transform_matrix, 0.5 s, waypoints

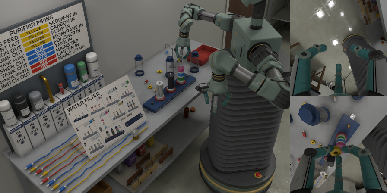R 390 -215 1001, 10 6 -99, -67 74 -2, 26, tips 0 -22 146, 15 9 144, -20 11 147. L 346 434 1121, 1 0 -100, 64 -77 1, 69, tips 0 43 147, 37 -21 147, -37 -21 147. Base. Camera 694 1498 2017, -2 -80 -60, -100 8 -6
right matrix: -0.737 -0.669 0.098 0.390 -0.667 0.743 0.055 -0.215 -0.110 -0.024 -0.994 1.001; gripper: 0.026; thumb: 0.000 -0.022 0.146; index: 0.015 0.009 0.144; middle: -0.020 0.011 0.147
left matrix: 0.766 0.643 0.005 0.346 0.643 -0.766 -0.002 0.434 0.002 0.005 -1.000 1.121; gripper: 0.069; thumb: 0.000 0.043 0.147; index: 0.037 -0.021 0.147; middle: -0.037 -0.021 0.147
base: 0.000 0.000 0.000

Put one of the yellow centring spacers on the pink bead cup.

right matrix: -0.723 -0.684 0.100 0.388 -0.681 0.729 0.063 -0.187 -0.116 -0.023 -0.993 0.992; gripper: 0.011; thumb: 0.000 -0.020 0.145; index: 0.016 0.009 0.144; middle: -0.015 0.006 0.144
left matrix: 0.766 0.643 0.007 0.346 0.643 -0.766 -0.002 0.434 0.004 0.006 -1.000 1.121; gripper: 0.070; index: 0.037 -0.022 0.147; middle: -0.037 -0.022 0.147
